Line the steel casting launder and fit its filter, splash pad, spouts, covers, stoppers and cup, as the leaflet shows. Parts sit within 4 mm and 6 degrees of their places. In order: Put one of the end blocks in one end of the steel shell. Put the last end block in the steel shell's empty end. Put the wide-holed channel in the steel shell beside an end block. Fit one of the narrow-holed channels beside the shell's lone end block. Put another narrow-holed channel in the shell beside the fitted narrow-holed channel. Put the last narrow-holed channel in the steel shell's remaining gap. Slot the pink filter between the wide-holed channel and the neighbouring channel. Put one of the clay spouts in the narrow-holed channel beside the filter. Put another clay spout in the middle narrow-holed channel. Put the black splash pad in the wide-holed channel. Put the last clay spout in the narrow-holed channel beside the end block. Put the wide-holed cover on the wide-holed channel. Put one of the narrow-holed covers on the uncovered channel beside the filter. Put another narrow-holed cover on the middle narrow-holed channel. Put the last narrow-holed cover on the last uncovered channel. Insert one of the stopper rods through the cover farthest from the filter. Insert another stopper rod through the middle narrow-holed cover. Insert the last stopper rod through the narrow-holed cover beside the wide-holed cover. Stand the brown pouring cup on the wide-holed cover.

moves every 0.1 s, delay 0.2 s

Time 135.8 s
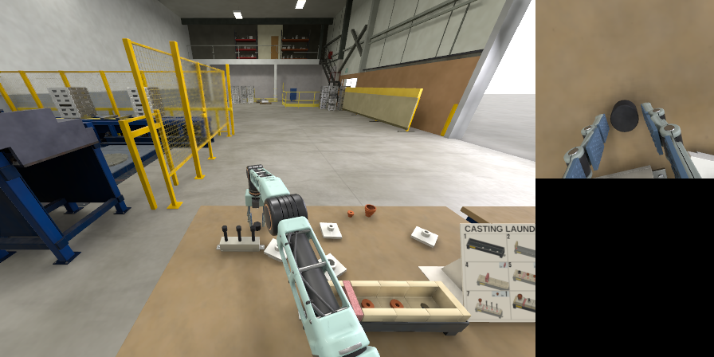C527 R487648423500600503600500501050e512566338

hold
hold
hold
hold
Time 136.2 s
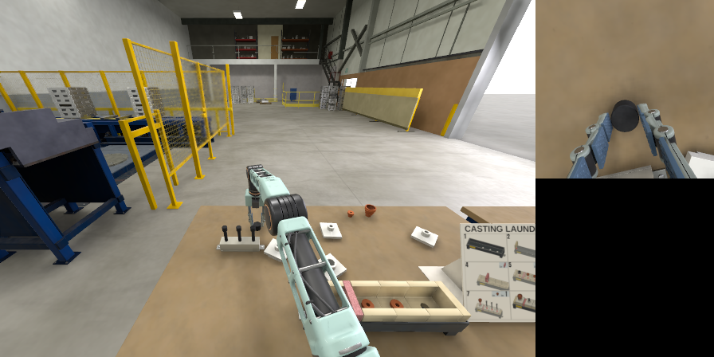C527 R487648423500600503600500501036e512566338

hold
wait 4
Re495500498
R500498500
R500487500
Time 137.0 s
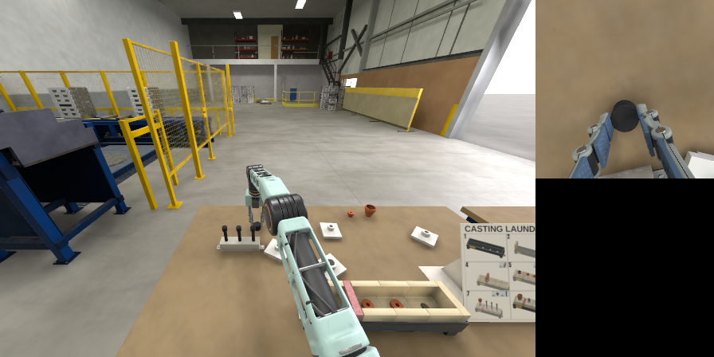C527 R487648423500600503600500501035e512566338

R501475500
R501463500
R501456499
R502455495
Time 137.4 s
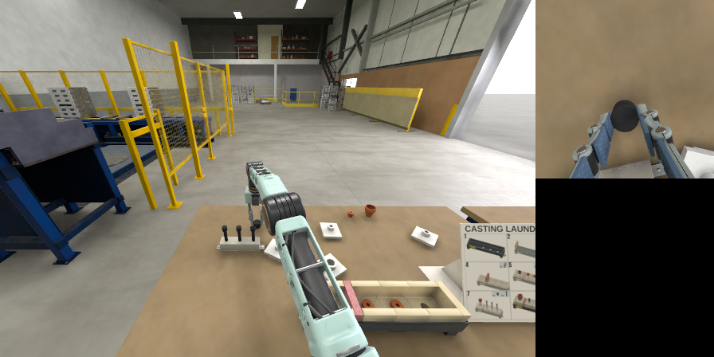C527 R487645423500600503600500501035e511564337

R503455492
R505459491
R507465490
R512479483
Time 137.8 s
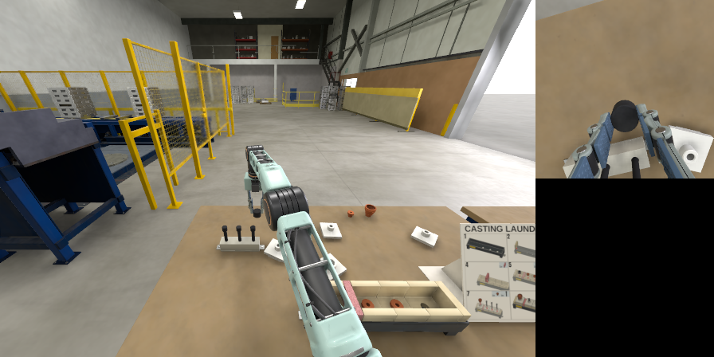C527 R487624422500600503600500501035e512558335

R517492476e506452472
R521498469e507451467
R522499465e510455465
R524499461e512460465
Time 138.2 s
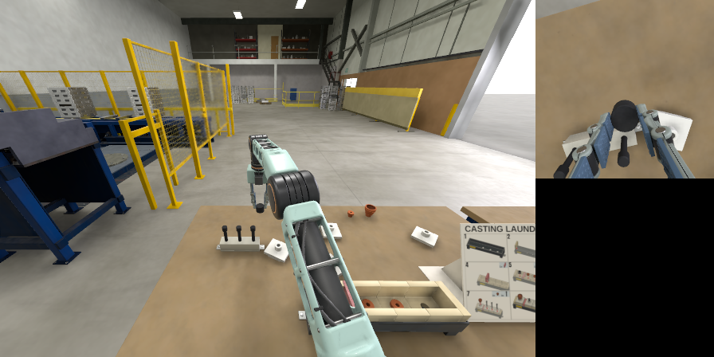C527 R493614415500600504600500501035e514543327

R524500461499500500500e512466467
R524501461
R525500461
R525499461
